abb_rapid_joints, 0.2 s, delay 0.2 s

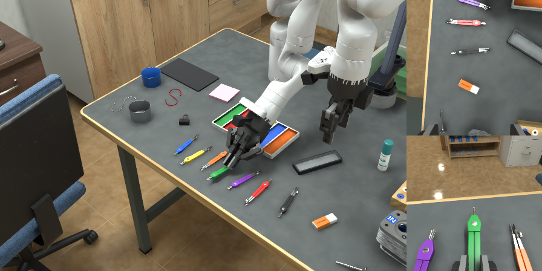R joints 37 51 1 133 -46 -52 -5, 534 -211 816, 74 -19 -64, -24 -97 1, 11. L joints 29 32 3 68 -3 78 65, 540 69 1064, 3 -4 -100, -100 1 -3, 67. Camera 1346 361 1752, -59 -49 -65, -60 80 -5
T_ROB_R: MoveAbsJ [36.5,51.3,1.4,133.5,-46.3,-52.3,-4.9], vmax, fine, tool0;
T_ROB_R: g_MoveTo 10.7;
T_ROB_L: MoveAbsJ [29.5,31.8,3.3,67.7,-3.2,78.0,64.5], vmax, fine, tool0;
T_ROB_L: g_MoveTo 66.6;

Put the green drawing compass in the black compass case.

T_ROB_R: MoveAbsJ [32.0,49.1,3.2,137.3,-29.3,-56.3,-1.1], vmax, fine, tool0;
T_ROB_R: g_MoveTo 0.1;
T_ROB_L: MoveAbsJ [27.2,30.6,-0.3,75.3,-5.8,64.8,71.9], vmax, fine, tool0;
T_ROB_L: g_MoveTo 31.8;
